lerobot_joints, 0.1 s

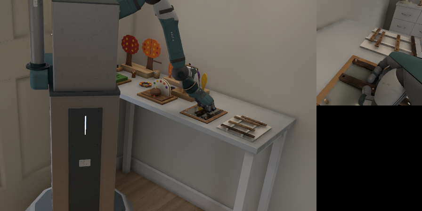R joints 104 49 112 -22 51, -47 -565 12, 40 -34 -85, -79 -59 -13, 2, tips 18 33 107, 18 58 108, 6 43 68. Torso joints 606. Base. Camera -1500 139 681, 88 -28 -39, -27 -96 9
{"j1.pos": 104.3, "j2.pos": 49.4, "j3.pos": 112.3, "j4.pos": -22.3, "j5.pos": 51.1, "grip.pos": 3, "thumb_x.pos": 18.0, "thumb_y.pos": 33.2, "thumb_z.pos": 106.7, "index_x.pos": 18.3, "index_y.pos": 57.9, "index_z.pos": 108.1, "middle_x.pos": 6.3, "middle_y.pos": 43.3, "middle_z.pos": 68.1, "t1.pos": 606.4, "forward.pos": 0.0, "left.pos": 0.0, "turn_left.pos": 0.0}

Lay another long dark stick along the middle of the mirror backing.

{"j1.pos": 104.4, "j2.pos": 50.2, "j3.pos": 112.0, "j4.pos": -22.8, "j5.pos": 51.1, "grip.pos": 0, "thumb_x.pos": 17.8, "thumb_y.pos": 35.1, "thumb_z.pos": 105.7, "index_x.pos": 18.5, "index_y.pos": 55.3, "index_z.pos": 106.8, "middle_x.pos": 6.3, "middle_y.pos": 43.4, "middle_z.pos": 68.0, "t1.pos": 606.4, "forward.pos": 0.0, "left.pos": 0.0, "turn_left.pos": 0.0}
